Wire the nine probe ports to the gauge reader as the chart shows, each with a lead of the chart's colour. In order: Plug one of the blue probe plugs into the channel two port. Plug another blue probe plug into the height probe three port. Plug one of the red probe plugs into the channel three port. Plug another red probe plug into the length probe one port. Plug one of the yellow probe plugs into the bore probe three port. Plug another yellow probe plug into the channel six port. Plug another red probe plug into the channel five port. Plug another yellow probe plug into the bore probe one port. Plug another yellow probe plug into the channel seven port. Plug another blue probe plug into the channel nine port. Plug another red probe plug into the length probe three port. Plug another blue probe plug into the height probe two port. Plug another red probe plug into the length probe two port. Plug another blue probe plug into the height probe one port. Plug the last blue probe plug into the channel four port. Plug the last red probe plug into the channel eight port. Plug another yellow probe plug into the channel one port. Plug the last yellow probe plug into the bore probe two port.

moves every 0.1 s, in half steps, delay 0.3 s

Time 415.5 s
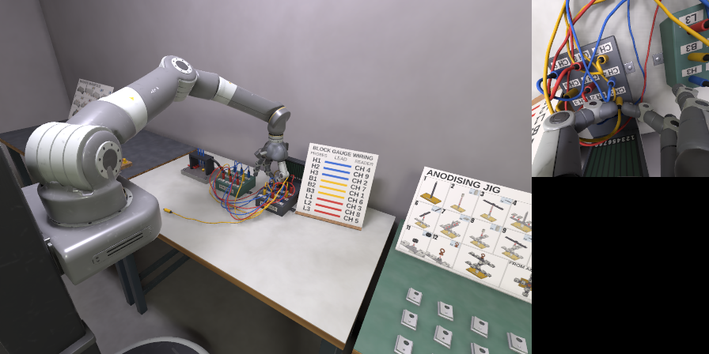C529 R516643505499600497441502581005t500484659i530594677m500512661r470595676e436536459

R502504499t500513492m500478486
R499504498t500514491i500501499
Rr500501500
hold
hold
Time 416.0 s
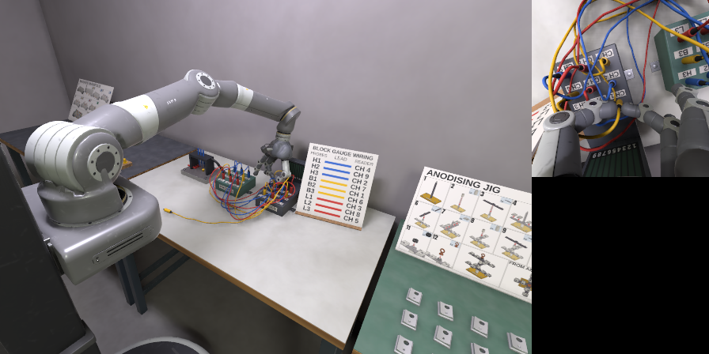C529 R516643505486598486441503581005t500484659i530593677m500512661r470594676e453544455

R500504500t500516490i500501500m500474483
R503504500t500519487m500470478
R503508500t500520487
R500512500m500469477
R499516498
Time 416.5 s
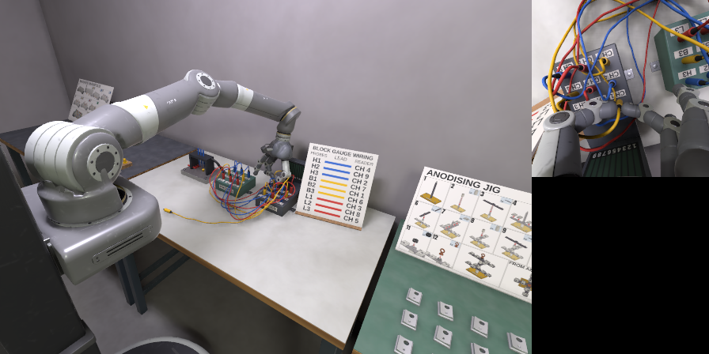C529 R516643505486598487441503581005t500484659i530595676m500512661r470595676e453545455

R499520498
R500522500
R500524500
hold
R499518498
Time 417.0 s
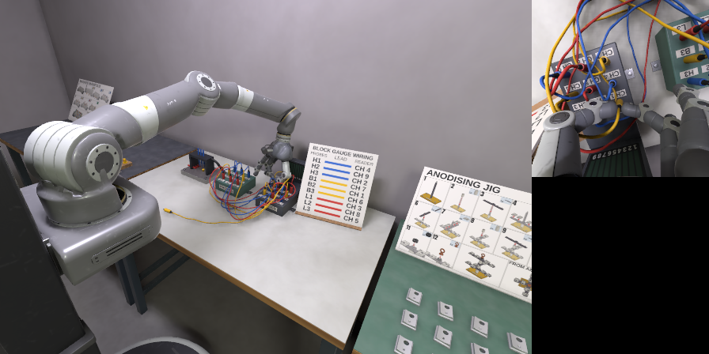C529 R516644505486598487441503581005t500484659i530595676m500512661r470595676e453546455

hold
hold
R499510498
R499506498
R499500498
R499496498501500502500
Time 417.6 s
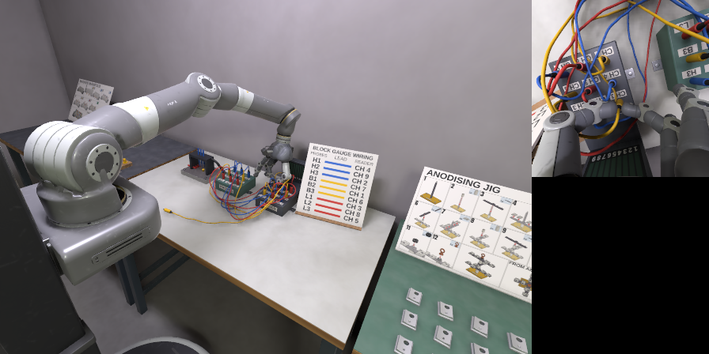C529 R517645505487598487441503581005t500484659i530595676m500512661r470595676e453546455

R499494498
hold
Rt500521485i500499500m500468476
hold
Rt500520486i500501500m500469477
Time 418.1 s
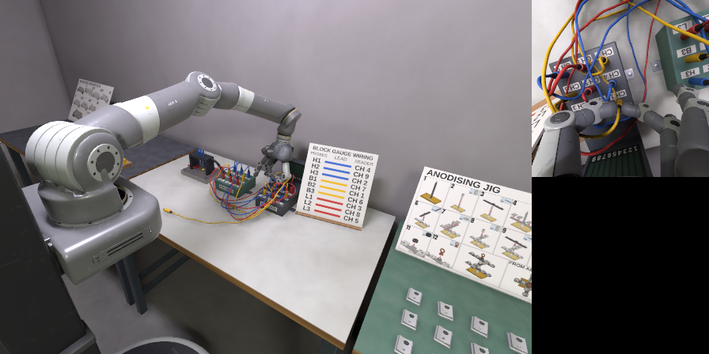C529 R516645505486598487441502581004t500484659i530595676m500512661r470595676e453545455

R500498500t500514490i500508496m500477483r500508496
R500500500t500502495i500517491m500495493r500519489
Rt500493498i500525484m500508498r500522486
Rt500492500i500519487m500510499r500519487
Rt500491501i500513490m500511501r500512491
R500498500t500493500i500507494m500505501r500508494
R500478500t500494500
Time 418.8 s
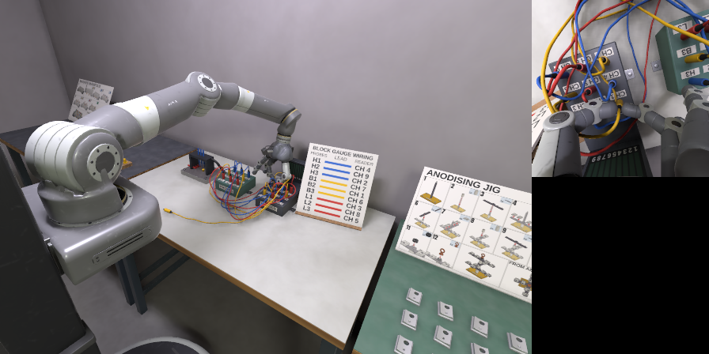C529 R516645505486598487441502581006t500483657i530611667m500513659r470611667e453546455

R497454497500502500500r500502498
R486430493500508500500
R471422491501514502500t500500501
R443436480500522503500t500503500
R417458471500530503500r500503497
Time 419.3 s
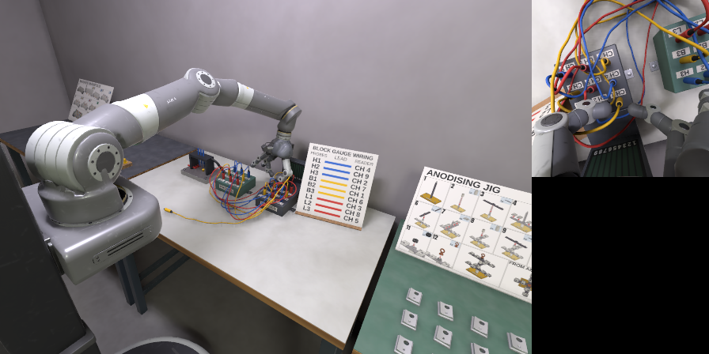C529 R516638505486598487442502582025t500473658i530624657m500522660r470623658e450538455

R400472467500532503500
R394480462500532503500r500503497
R391488459498532504500
R391492459498530504500r500503497
R391494462500530503500r500503497e411450476
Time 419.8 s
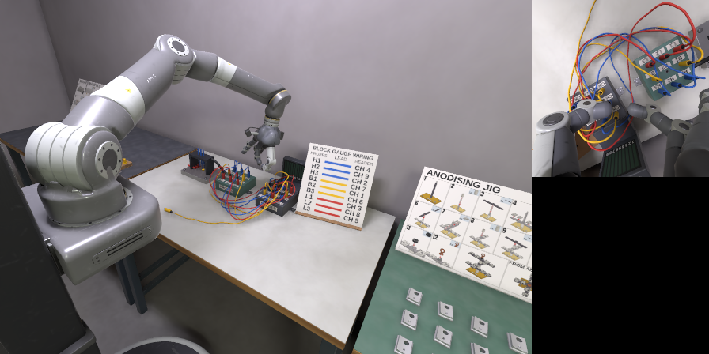C529 R496624498482598493464500593023t500476658i530625657m500522660r470620661e428517455

R390498460500530503500r500503497e414454471
R391502459500530503500r500503497e419456464
R392504460501530504500r500503497e424458460
R392508460503530503500
R391512459501530502500r500505496
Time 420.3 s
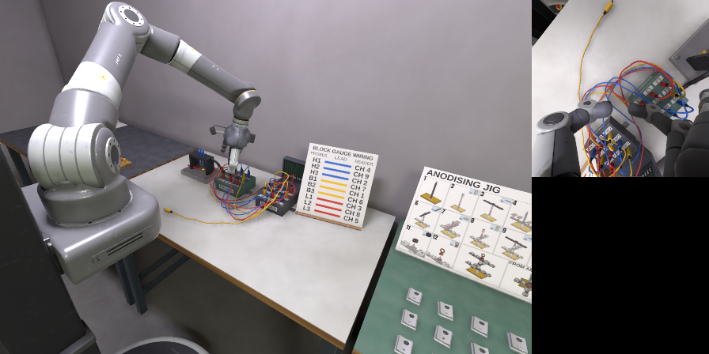C529 R468623488478598500491498600023t500476658i530625657m500522660r470618663e408505449

R391516459500530503500r500506495
R394522459500532503500r500505496
R399532462503532503500r500505496e444482456
R406538464503530503500r500505496e448492463
R430548470501526502500r500505496
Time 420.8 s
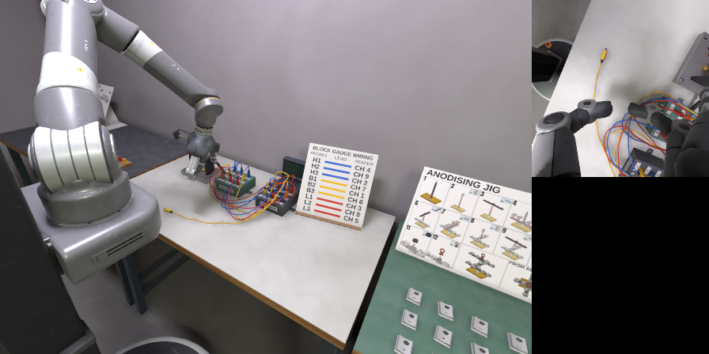C529 R435626477478597509524496597023t500476658i530625657m500522660r470619662e384492433

R459556480501520502500
R487554490501512502500
R500544497
R502524499r500502498e496522520
R502508499500500500500e495512507
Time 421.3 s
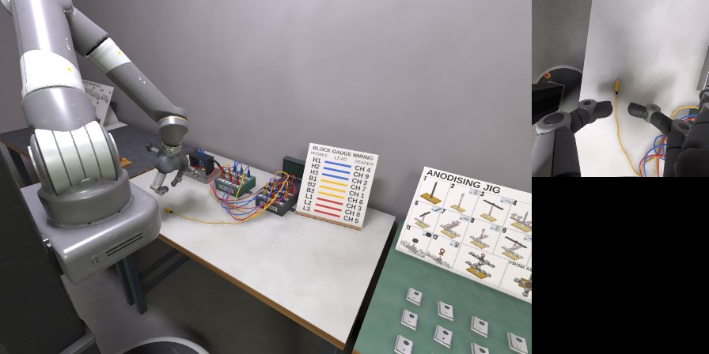C529 R416639469480597516547495588023t500476658i530625657m500522660r470623658e376495431

hold
Rr500503497
hold
hold
hold
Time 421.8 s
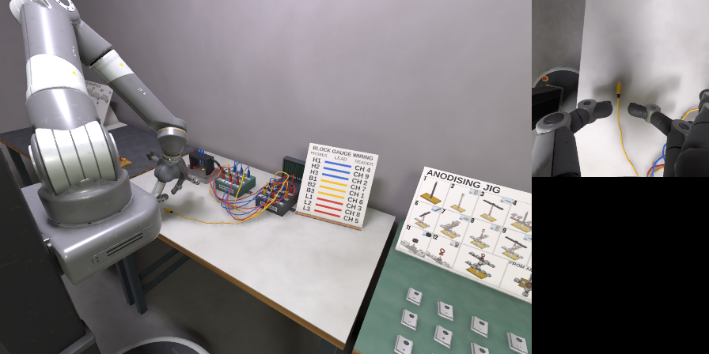C529 R416644469480597516548495588023t500476658i530625657m500522660r470623659e375498434

R500512500507500508500
R498526501513498515500
R500532503517498523500
R498530501519498526500
R498528501521498527500e575544557
R498528501522498526500e579552556
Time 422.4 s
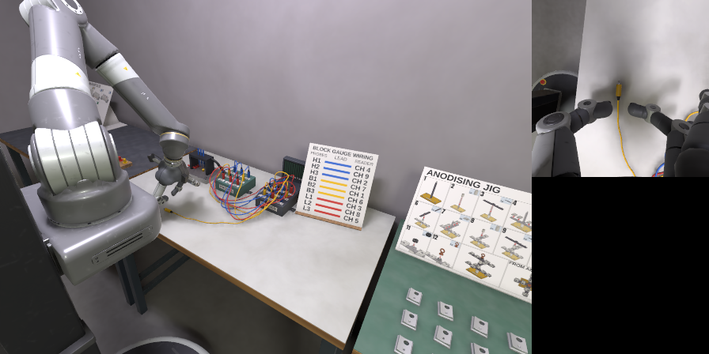C529 R416646469475594521548494588023t500476658i530625657m500522660r470622659e379500437

R500530503522496526500e590558552
R501530502521496527500e593562547
R502530499518498524500
R500528500516498518500
R500528500509498511500
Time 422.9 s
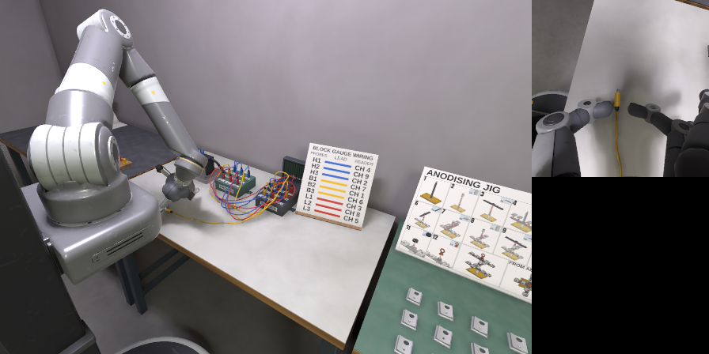C529 R415655470451579538547488587023t500476658i530625657m500522660r470622659e405516454

R500526500
R499514498
hold
hold
Rt500504501m500495500r500502498
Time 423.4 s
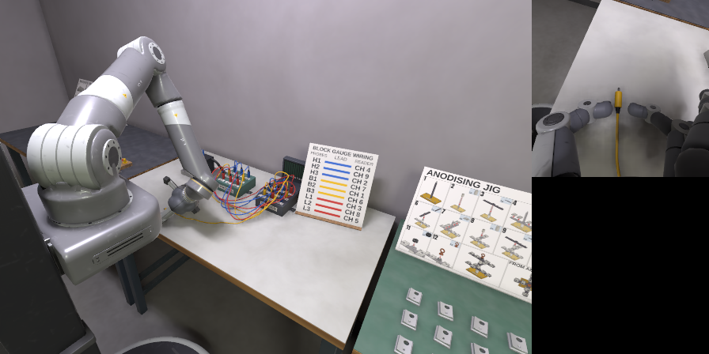C529 R415662470442569543547485587023t500476658i530625657m500522660r470622659e416525459

hold
Rt500504500m500495500
Rt500504500m500495500
Rm500495500
Rt500503500m500495500
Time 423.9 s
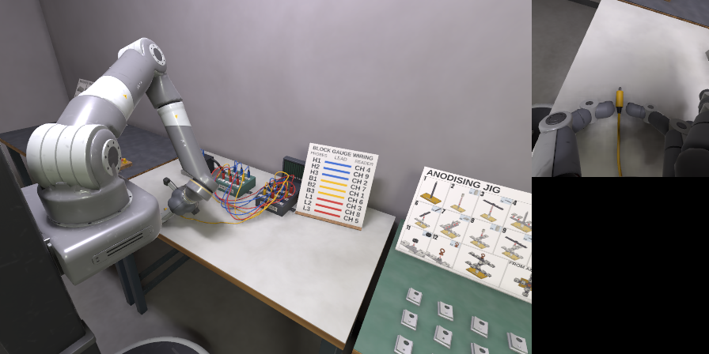C529 R414662470442569543547485587014t500480658i530625657m500517660r470622660e416525459

Rt500504500m500495500
Rt500504500m500495500
Rt500500499m500499499
Rt500504497i500497503m500491495r500501499
Rt500508494i500494505m500485490r500497502
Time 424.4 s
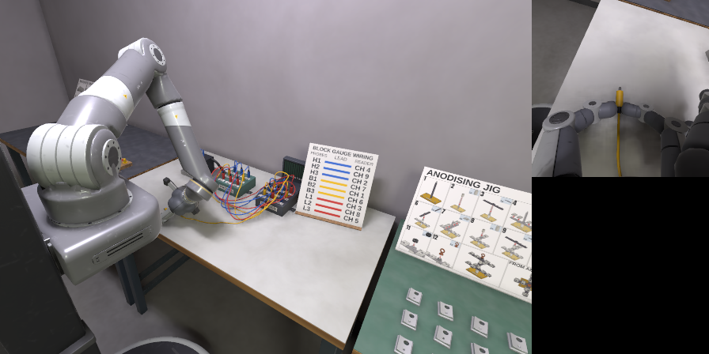C529 R414662470442569543547485587005t500483659i530625657m500512661r470621660e416525459

Rt500507495i500493506m500487492r500493505
Rt500505496i500492506m500490494r500492506
Rt500507496i500492506m500488493r500494505
R502492499i500492506m500487492r500495504
R506476495t500509494i500492505m500485490r500495503e495480494
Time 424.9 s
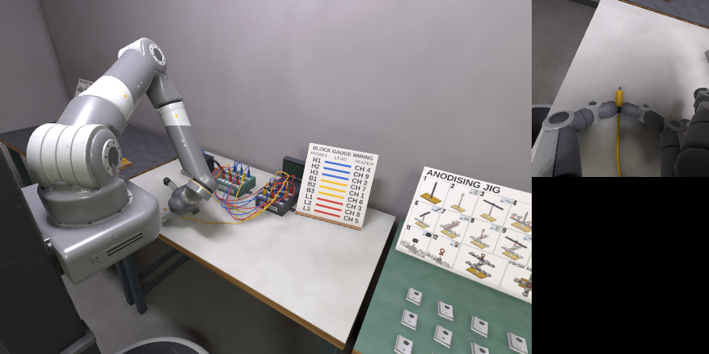C529 R415662470443569544547484587005t500483658i530618663m500511660r470614666e416525459

R516452497495498497500t500511494i500492505m500483489r500496503e480454483
R527432503492496488500t500508496i500492505m500488493r500498501e459424467
R543420519487494479500t500508495i500492505m500487492e437412454
R558418534482492470500t500509494i500492504m500485490e419414445
R568422552480490462500t500511493i500493503m500483489e413432445
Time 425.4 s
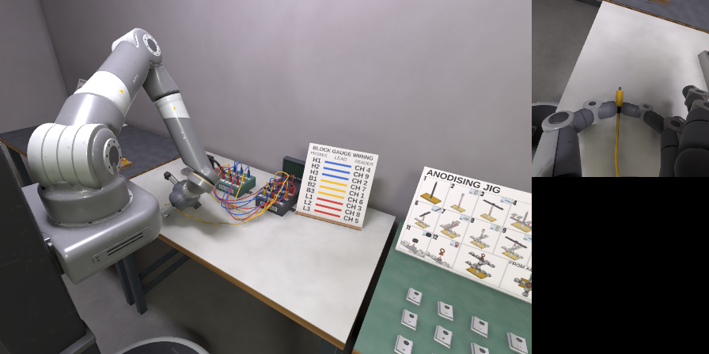C529 R418652470445573541546485588005t500483658i530605671m500511660r470606672e411515455

R573432564481490456500t500512493i500495502m500481488e414462455
R575442573481490453500t500512492i500497502m500480487e420492471
R576452577482488452500t500514492i500498501m500479487e426518487
R576458580484488451500e432542500
R576466582486488449500e437562512
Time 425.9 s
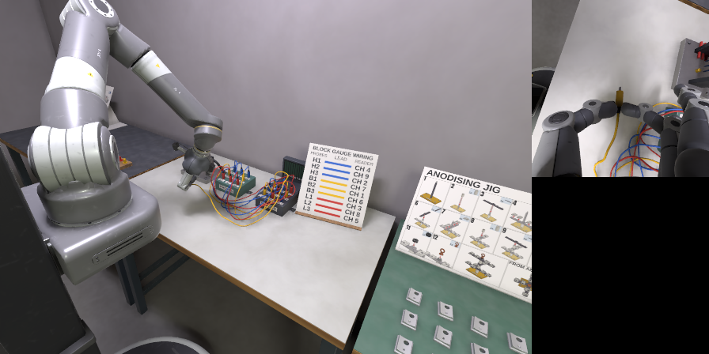C529 R435635481468591525534487593005t500483658i530596675m500511660r470603674e394501444

R577472584487486448500e443578520
R576478585489486444500
R573486582492486444500
R568494579493486446500
R557504567495488451500
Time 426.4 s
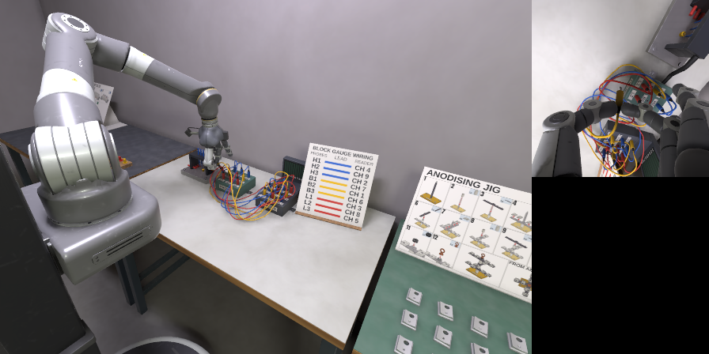C529 R460624505516598508516490598005t500483659i530594676m500511661r470602674e375518447

R541514551498488457500
R526518533500490469500
R513524515500494482500
R505524503499496490500t500513492m500481488
R501514502500498494500t500511493i500499500m500483489r500505497
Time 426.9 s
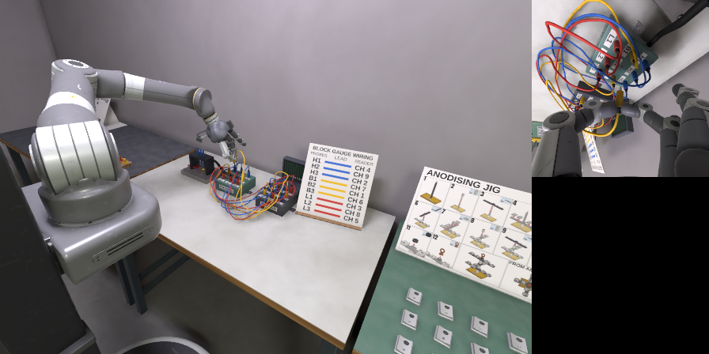C529 R474625520551586506502491600005t500483659i530594676m500511661r470602674e369539451

R498504501t500508495i500498501m500488493r500504497
Rt500507496m500489494
Ri500500501r500502498
Ri500501500r500497501
Rr500495503
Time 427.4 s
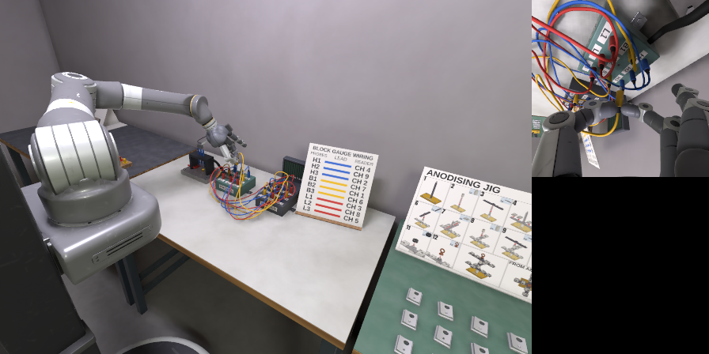C529 R475628522556582507500491600005t500483659i530593677m500511661r470605672e367548450

Rr500493503
hold
R500508500497500500500r500496502
R501524502490500501500r500496502
R501540504489500499500
R500548503
